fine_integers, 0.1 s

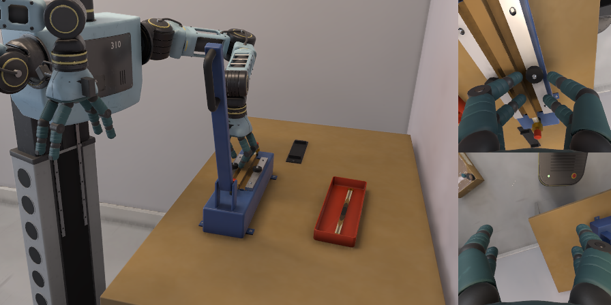R 329 -262 304, 0 0 -100, 0 100 0, 112, tips 19 -66 131, 19 66 131, -19 66 131, -19 -66 131. L 352 249 100, 0 12 -99, -100 -4 0, 33, tips 19 24 131, 19 -24 131, -19 -20 130, -19 21 130. Base. Camera 1034 -813 640, -51 77 -38, 82 57 3
32883,-26156,30442,2,-31401,-19,11170,1859,-6585,13116,1857,6570,13121,-1857,6570,13121,-1857,-6569,13122,35174,24879,10049,-21990,21202,1265,3250,1928,2431,13130,1857,-2440,13093,-1857,-2049,13015,-1857,2061,13010,0,0,0

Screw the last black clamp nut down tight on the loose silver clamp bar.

32905,-26155,30449,3,-31395,-15,11170,1859,-6583,13116,1857,6567,13122,-1857,6567,13122,-1857,-6567,13122,34213,24577,10005,-27588,13733,1624,3181,1921,2392,13125,1857,-2412,13069,-1857,-2302,13102,-1857,2322,13074,-14,-8,0
